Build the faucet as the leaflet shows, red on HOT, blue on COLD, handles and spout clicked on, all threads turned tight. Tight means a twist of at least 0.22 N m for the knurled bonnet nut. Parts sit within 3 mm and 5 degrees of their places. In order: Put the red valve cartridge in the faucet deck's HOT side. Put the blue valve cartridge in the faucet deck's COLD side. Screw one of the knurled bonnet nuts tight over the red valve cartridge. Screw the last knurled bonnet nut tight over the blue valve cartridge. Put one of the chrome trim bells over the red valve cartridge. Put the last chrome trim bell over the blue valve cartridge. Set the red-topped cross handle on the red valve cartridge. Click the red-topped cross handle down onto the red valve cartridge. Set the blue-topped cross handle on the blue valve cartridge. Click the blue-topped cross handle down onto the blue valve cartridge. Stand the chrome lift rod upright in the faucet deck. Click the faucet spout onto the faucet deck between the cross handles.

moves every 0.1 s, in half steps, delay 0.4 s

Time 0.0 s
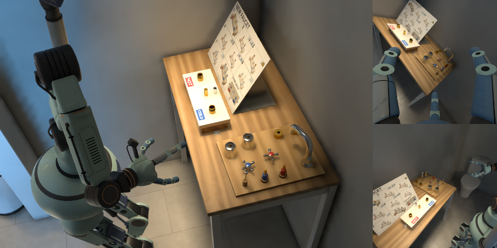C548 R470753444565532569572503431142t500418647i571541647m429541647e408671457

hold
B504500505
B516502518
B531504535
B544506550
B553507560
B557508565
B556508564
B550507558
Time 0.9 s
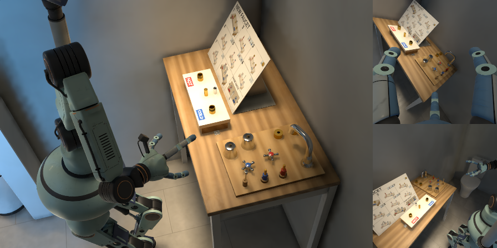C548 R485753453558532575578503438142t500418647i571541647m429541647e422671460

B540505546
B526504530
B511502513
hold
hold
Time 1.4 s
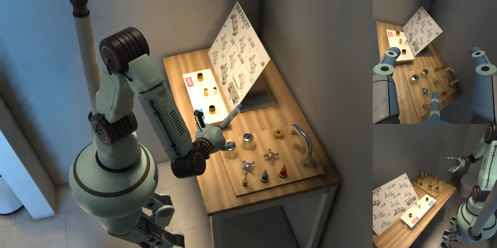C548 R518753479540532586590503457142t500418647i571541647m429541647e454671471

hold
hold
hold
hold
hold
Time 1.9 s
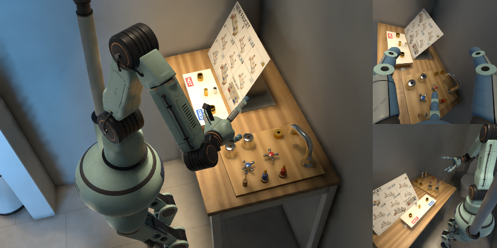C548 R519753481538532587591503459142t500418647i571541647m429541647e457671473

R501518503489494500500t500511500i491495500m509495500
R501540507474486499500t500512500i490494500m510494500
R501562507459478499500t500511500i490495500m510495500
R502574501447472496500t500507499i491495499m509495499
R506574492441466491500t500506500i491495500m509495500
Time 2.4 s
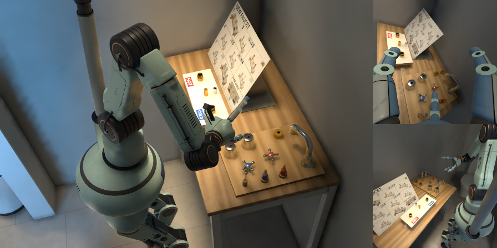C548 R520754482537534586592501460142t500420647i569540647m431540647e457671473

R512568483438464487500t500505500i491494500m509494500
R521558479439462483500t500506500i490494500m510494500
R529548474442462482500t500507500i490494500m510494500
R540538470444460479500t500508500i490494500m510495500
R549528470446458478500t500508500i490494500m510494500
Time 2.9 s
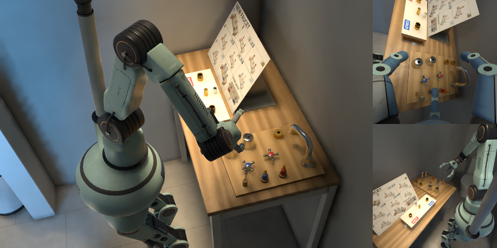C548 R521774480519571568598483491110t500435647i553531647m447531647e459671477

R560520474449456477500t500508500i490494500m510494500
R571514479452452476500t500508500i490494500m510494500
R583508487454450475500t500509500i489494500m511494500
R592506496458448477500t500511500i489494500m511494500
R603512510462446483500t500512500i489494500m511494500
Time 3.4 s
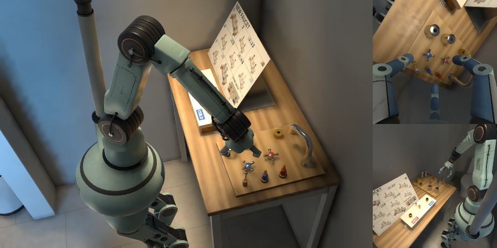C548 R533785472516594531587471541080t500446647i539522647m461523647e462671481

R607524520467446491500t500512500i489494500m511494500
R589544521476454509500t500512500i495497500m505497500
R562560517485466524500t500513500i495497500m505497500
R532562508492480532500t500512500
R507550499496492529500t500511496i483490492m517490492
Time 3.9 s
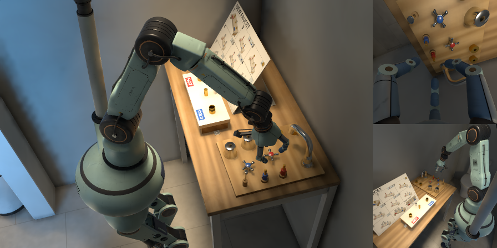C548 R559788471524597505549483585047t500462647i524514647m476514647e475677484

R497526497499498517500t500504500i499500500m501499500
R496508498499502506500
hold
R500500500500500500500i504502501
hold
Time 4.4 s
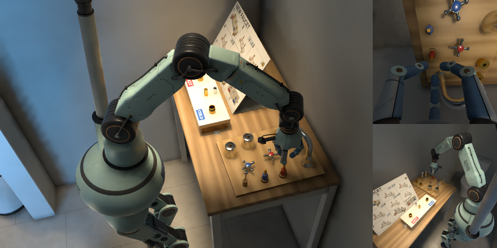C548 R567801473501600500535500594020t500478645i514508644m486508644e493691484

R500500500
R500502500
R499510497500502500500
R499520493
R498524490500502500500
R498526490500502500500
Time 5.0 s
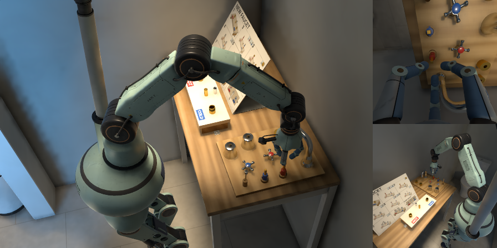C548 R567801473500600500536500593029t500477647i519511647m481511647e494692484

R499536493
R501546498
R500548500
R500538500
R499522502
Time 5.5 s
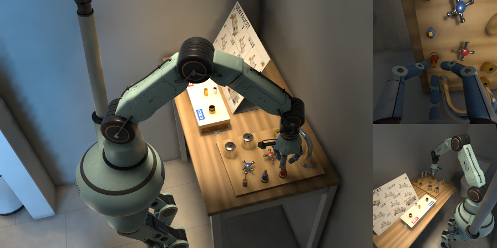C548 R566807471500600500537500593029t500477647i519511647m481511647e497695482

hold
R500500500
hold
hold
hold
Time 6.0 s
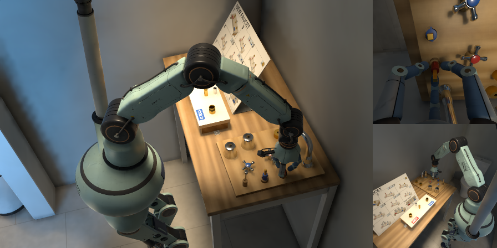C548 R566817471500600500537500593029t500477647i519511647m481511647e500699482

Rt500506500i496498500m505497500
hold
Rt500506500i496498500m505497500
Rt500506500i496497500m506497500
Rt500506500i496497500m505497500
Rt500506499i496497500m506497499
Rt500504498i496498498m506497497
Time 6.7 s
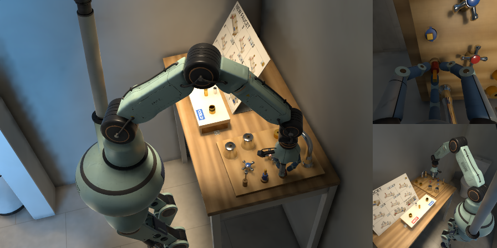C548 R566817471500600500537500593019t500483647i516509647m485508647e500699482

Rt500510495i488493493m513492492
Rt500515491i481489487m520488486
Rt500516490i479488486m521487485
R500490500t500516491i480489487m520488486
R500474500
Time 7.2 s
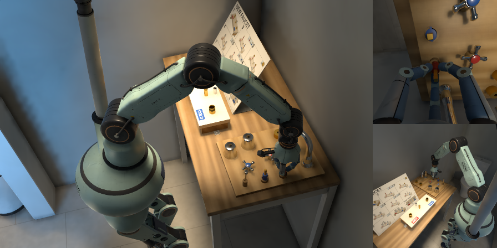C548 R566817471500600500537500593014t500486647i514508647m488507647e500699482

R492458512
R481448531t500515492
R468448556
R455454576
R449460589
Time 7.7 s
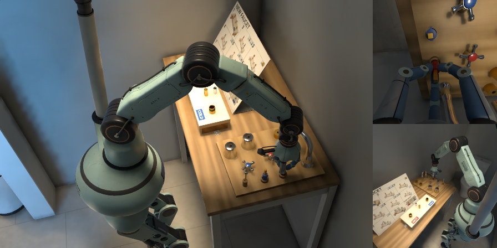C548 R566812472500600500537500593012t500487646i513508646m489507647e498696483

R445466592
R444470593
R444474595
R444476595
R444478595
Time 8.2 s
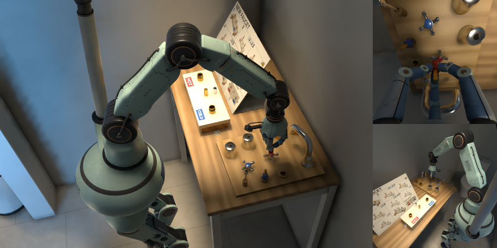C548 R554800492500600500537500593012t500487646i513508646m489507647e485684492

R445480596
R445482596
R443484597
R444486595
R445486596
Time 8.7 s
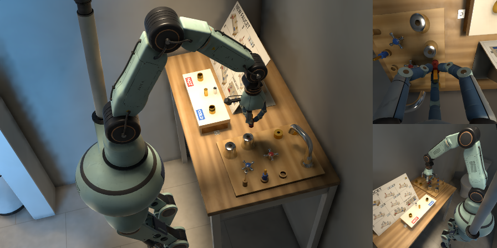C548 R539793518500600499537500593012t500487646i513508646m489506647e472677500

R445488598
R443490597
R444492595
R445494598
R445496598
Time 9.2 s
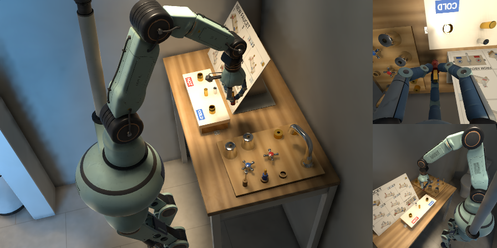C548 R523789545500600499537500593012t500487646i513508646m489506647e464674507

R445498598
R445500598
R445508596
R447514592
R456522577
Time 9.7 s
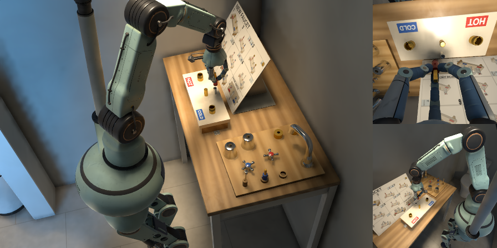C548 R507787571500600499537500593012t500487646i513508646m489506647e461676517

R470530552
R483526527
hold
R500502500
hold
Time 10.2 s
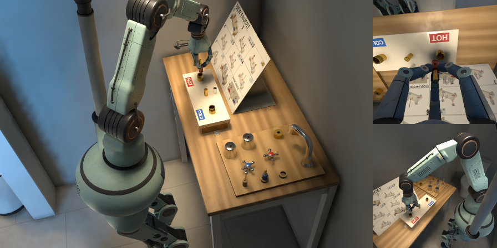C548 R495792593500600500537500593012t500487646i513508646m489506647e461681530

hold
R504510502
R507522503503500499500
R505526502
R503526499
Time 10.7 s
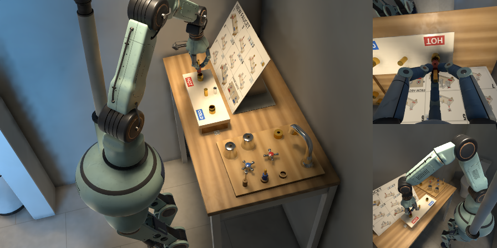C548 R494794595500600500537500593012t500487646i513508646m489506647e461682531

R499526497m521489486
R500528500
R500526500t500510495i486492492m515493491
R500520500
hold
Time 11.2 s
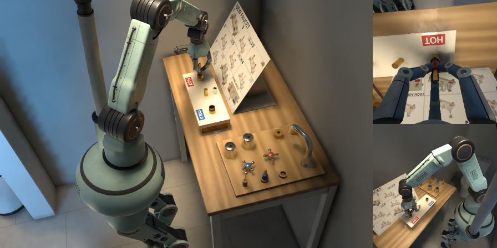C548 R495800595500600501537499593012t500487646i513508646m489506647e463684533

hold
R502502501t500512494i483491490m517491490
Rt500510495i485492491m515492491
Rt500508496i488494493m512494493
Rt500503499i496498498m504498498
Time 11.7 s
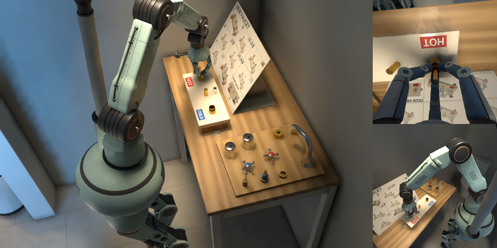C548 R495804595500600501537499593012t500486646i514508646m489507647e464686535

R500500500t500499500i501501500m499501500
R500498500t500497500i503502500m497502500
R500492500t500495500i504502500m496503500
R500474500t500492500i506504500m492504500
R501456498t500494500i504503500m494503500
R503444493503500499500i502501500
R508444482507500494500
R519452449517500486500
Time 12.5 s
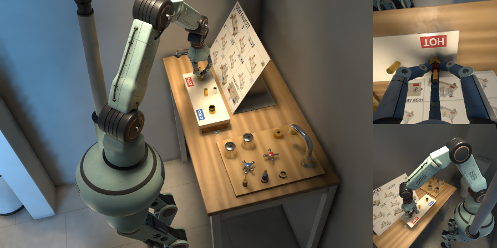C548 R495803595500600501537499593020t500482646i517509646m486509647e463685534

R532464416527500479500
R541474391528500473500
R544484384524502471500
R547492383515502472500
R547496383507504475500
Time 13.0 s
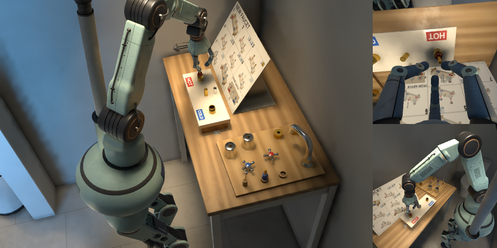C548 R498790588508599511537487592030t500477646i520511646m480511647e456674517

R548500384500504480500
R550502384494504484500
R551504383488504488500
R551506383486504492500
R552508381485506493500
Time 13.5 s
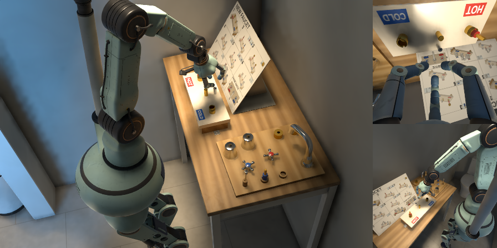C548 R511786556531591527532463587030t500477646i520511646m480511647e446667497

R553510383483506494500
R554512382483504499500
R554514382484504502500
R554518382483504508500
R554520382484504517500
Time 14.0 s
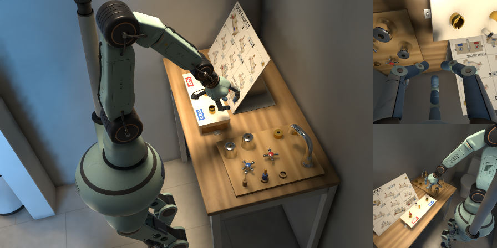C548 R524788525541590516532469590030t500477646i520511646m480511647e445667493

R556524381486504526500
R556528382489504534500
R551536392493502539500
R547540405498502539500
R535542432499502530500
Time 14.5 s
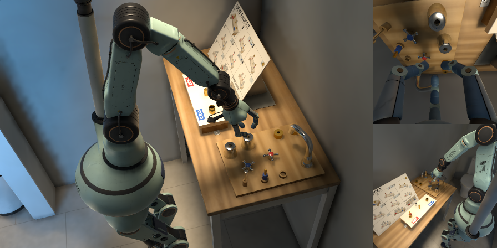C548 R538792493534594503536484592030t500477646i520511646m480511647e460670491

R521540459502500521500
R508524482500500509500
hold
hold
hold
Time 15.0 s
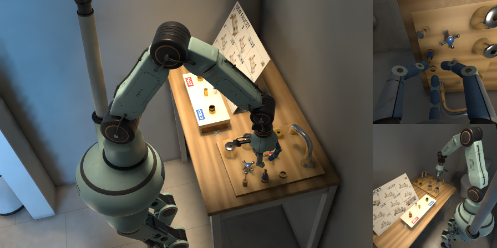C548 R549802468503600500540499592030t500477646i520511646m480511647e484683482

R500510500
R501522498
R501536498
R500548500
R500548500
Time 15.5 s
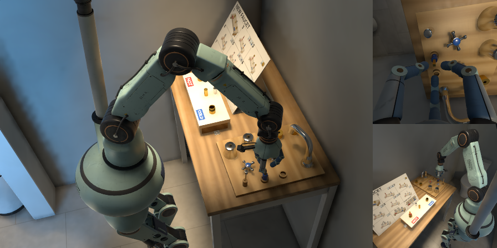C548 R549804467500600500540500592030t500477646i520511646m480511647e485685482

R498538499
R498522499
R500506500500500500500
hold
hold
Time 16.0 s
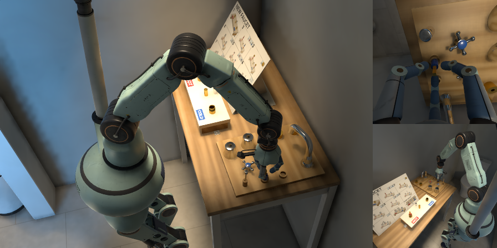C548 R549815467500600500540500592030t500477646i520511646m480511647e491690481

Rt500505500i496499500m504497500
hold
Ri496498500m505497500
Rt500505500i497498500m505498500
Rt500505500i497498500m505498500
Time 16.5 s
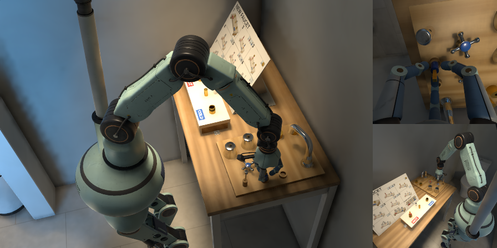C548 R549816467500600500540500592029t500478646i520511646m481511647e492690480

Ri497498500m505497500
Ri496498500m505497499
Rt500503499i497498499m504497498
Rt500509495i490494494m512493493
Rt500515492i483490489m519489488
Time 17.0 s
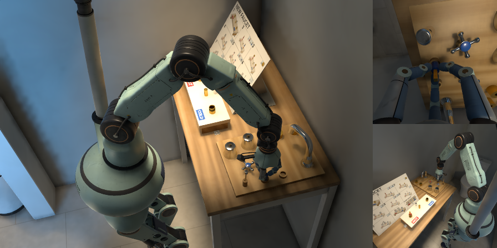C548 R549816467500600500540500592016t500485647i515509646m487508647e492690480

R500498500t500517491i481489488m520488486
R500484500t500513493i484491491m517490489
R498466504t500510495i487493493m514492492
R489450519
R479442537
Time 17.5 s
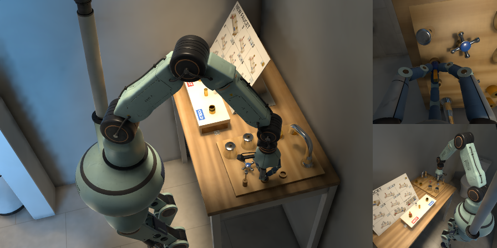C548 R549816467500600500540500592012t500487646i513508646m488507647e492690480

R466444559
R456450579
R451456590t500511494i486492492m515492491
R450462591t500513493i485491490m517491489
R447468592t500514492i483490489m519490487
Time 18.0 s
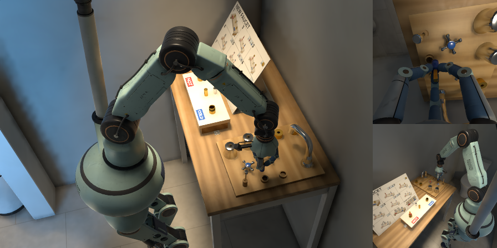C548 R545804474501600500540500592012t500487646i514508646m488507647e482682485

R447472592t500515492i482489488m520489487
R446476594m519489487
R448478595
R448482595
R448486595
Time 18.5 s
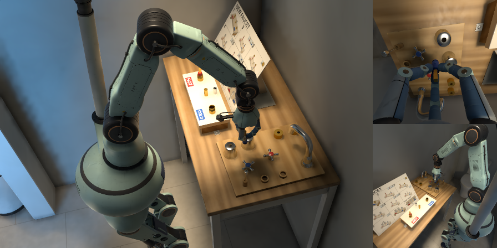C548 R531793499501600499540500592012t500487646i514508646m489507646e466673494

R445492596
R445496596
R449506593
R454514587
R465526563
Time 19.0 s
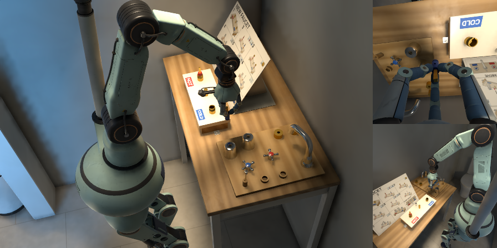C548 R516789525501600499540500592012t500487646i514508646m489507646e456670499

R478532538
R492522518
Rt500512494i484491491m516491490
Rt500510495i487493493m513492492
hold
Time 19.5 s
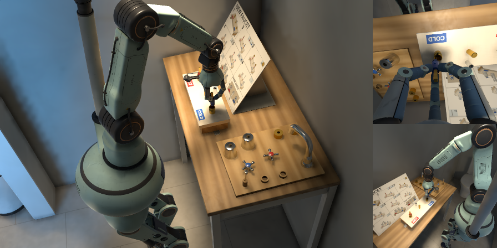C548 R505794545500600500540500592012t500487646i514508646m489507646e457671505

R500502500i487492493
R503506499502502501500
R504512495502504501500
R503518497
R501524498
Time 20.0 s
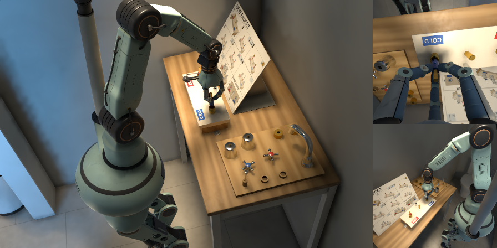C548 R505795545500600500540500592012t500487646i513508646m488507646e457671506

R498528499
R500526500
R500524500
R500520500
R500510500
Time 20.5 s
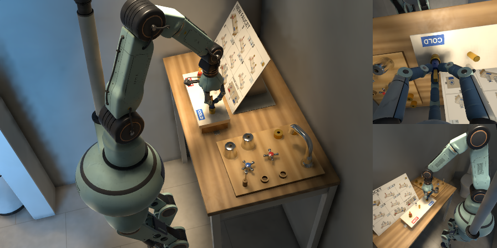C548 R506799545500600501541499591012t500487646i514508646m488507646e460672507

hold
R500500500
hold
Rt500508497i490494495m511494494
Rt500503499i497498498m504498498
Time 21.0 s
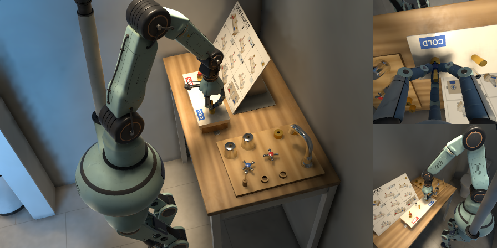C548 R506804545500600501541499591012t500487646i514508646m488507646e463674509

R500498500t500499500i501501500m499501500
R500496500t500497500i503502500m497502500
R500492500t500495500i504502500m496502500
R500474500t500483499i514508500m485508499
R503456499t500485500i511506501m487507500
R509446495505502494500t500489500
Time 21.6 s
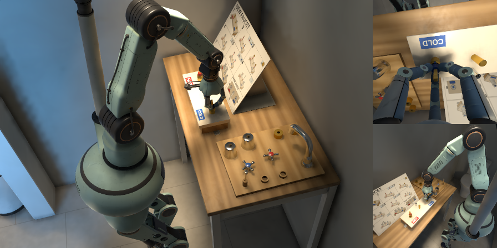C548 R506804545500600501541499591017t500485646i515509646m487508647e463674509

R520452489509504484500
R550470477519508469500
R581490462524512456500
R600508453518516460500
R610520451511516472500
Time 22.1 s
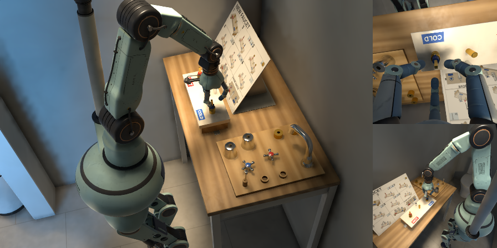C548 R508793544506600505542493590046t500469646i527515647m474515646e455670503

R616528452503516484500
R618534448498518495500
R618542448494518508500
R616548452493516521500
R607552458489516534500
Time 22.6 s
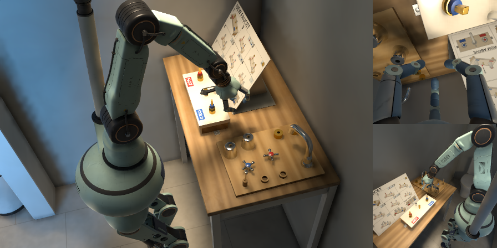C548 R536795532535592515548469582046t500469646i527515647m473516647e461672500

R591554464487514543500
R567552473489510539500
R540544485492504527500
R516526494496502514500
R503508497
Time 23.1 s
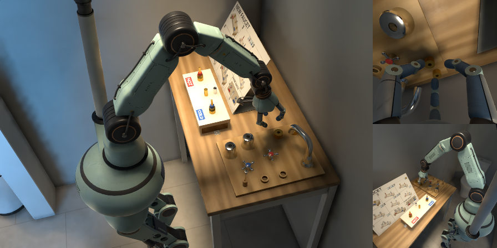C548 R564808520513599503565489575046t500469646i527515647m473515647e490690503

hold
R500500500
R499502502
R499510502
R499518502
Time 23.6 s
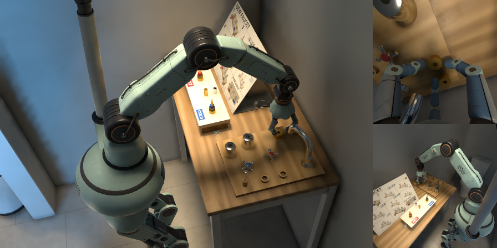C548 R569814517500600500568500574046t500469646i527515647m473515647e500700504

R500526500
R500532500
R500530500
R500524500
R500512500
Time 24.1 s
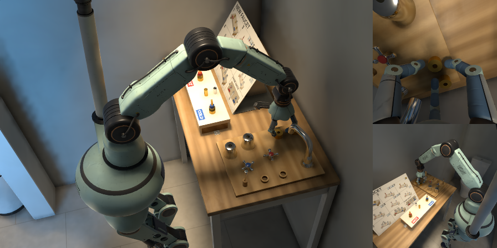C548 R569817518500600500567500574046t500469646i527515647m473515647e501702504

hold
hold
Rt500505500i495497500m504498500
hold
Ri495497500m504498500
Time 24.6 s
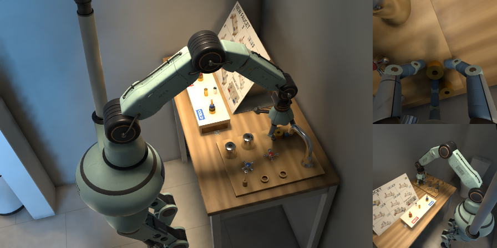C548 R569822518500600500567500574046t500469646i527515647m473515647e503705505

Rt500505500i495497500m504497500
Rt500505500i495497500m504497500
Ri495497500m504498500
Rt500499500i499500499m505498500
Rt500508497i489494495m510495496
Rt500516493i479488489m519489490
